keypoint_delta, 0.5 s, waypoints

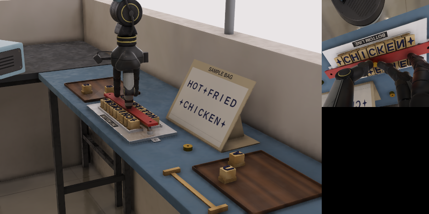R -102 466 1421, 1 100 -1, -14 1 99, 9, tips 0 -18 175, 30 95 176, 0 14 177, -30 95 176. Camera 535, 0 33 95, 100 0 0

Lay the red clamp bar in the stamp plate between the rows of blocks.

R499507500499499509502499492t500525488i500500500m500464479r500500500
